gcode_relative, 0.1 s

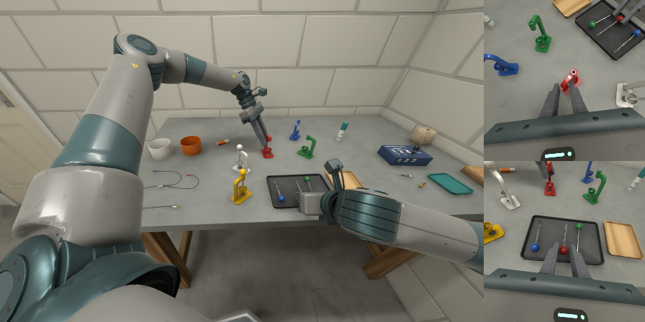R 514 59 875, 59 38 -71, 55 -84 0, 28. L 703 294 903, 5 -50 -87, -99 -11 0, 25. Camera 128 48 1286, 65 42 -63, 54 -84 0

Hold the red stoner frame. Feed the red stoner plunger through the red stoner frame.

T2 G91 G1 X-0.2 Y-0.5 Z-0.3
